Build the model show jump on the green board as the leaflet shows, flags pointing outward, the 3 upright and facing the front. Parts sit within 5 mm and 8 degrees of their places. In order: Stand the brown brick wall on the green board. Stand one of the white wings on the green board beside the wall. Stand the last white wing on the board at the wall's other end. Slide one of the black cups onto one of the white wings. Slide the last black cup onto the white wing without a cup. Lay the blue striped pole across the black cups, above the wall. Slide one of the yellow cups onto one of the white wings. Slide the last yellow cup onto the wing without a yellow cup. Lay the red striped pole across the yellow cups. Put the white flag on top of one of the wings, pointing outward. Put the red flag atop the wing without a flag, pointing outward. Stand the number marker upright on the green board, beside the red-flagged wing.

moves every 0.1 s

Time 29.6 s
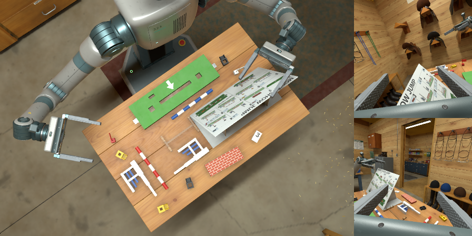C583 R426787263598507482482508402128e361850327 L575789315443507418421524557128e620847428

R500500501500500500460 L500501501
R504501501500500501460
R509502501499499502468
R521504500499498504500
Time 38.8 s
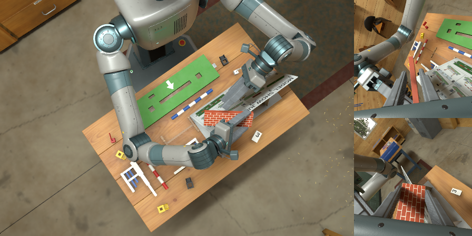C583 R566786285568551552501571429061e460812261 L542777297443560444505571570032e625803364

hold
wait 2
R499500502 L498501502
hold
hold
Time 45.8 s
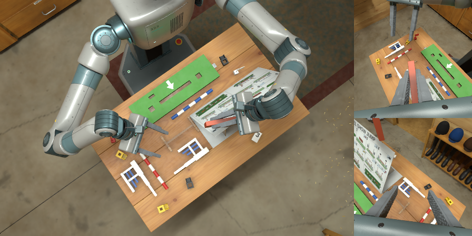C583 R486789262561577481470500405078e385798264 L531769280444582489482500598015e601767345

B466466532
B461461537
B457456541
B455452544
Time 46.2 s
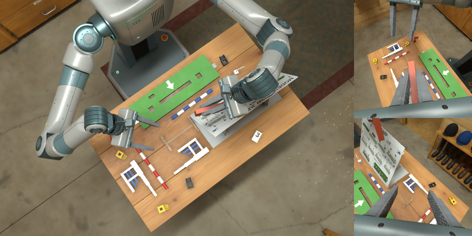C583 R478789269563576487480500402078e378798261 L521769291445582483472501596015e585767363

B453450547
B451448549
B450448549
B451449548
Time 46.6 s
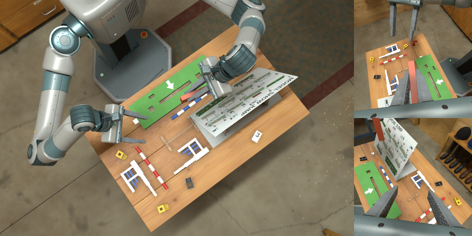C583 R469789276564576496494500400078e371798254 L508769304448582476458500591015e561767384

R500500501 B453451546
B456454543
B460459539
B465464535
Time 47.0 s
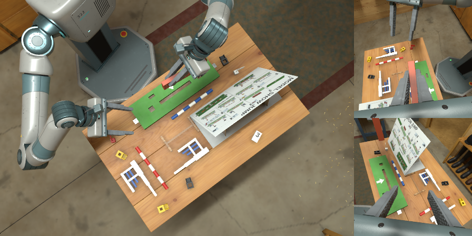C583 R457787283565576503505499400078e367799247 L493767315452582469448502586015e537767400

B470469530
B477476525
B483483517
B489491509
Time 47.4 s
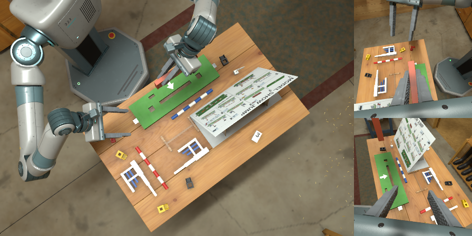C583 R453789282564576509514500401078e366798243 L486769318454582466441500581015e523767410

hold
hold
hold
hold
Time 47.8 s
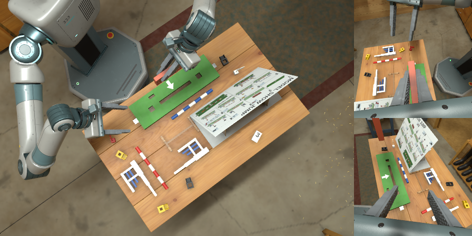C583 R453789284564576509514500401078e366798243 L486769320454582466441500581015e522768410

hold
hold
hold
hold
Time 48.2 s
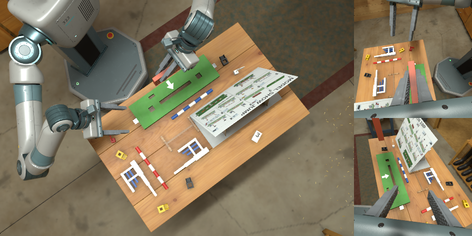C583 R452789284564576509514500401078e365798243 L485768320454582466441501581015e522767410

hold
hold
hold
hold
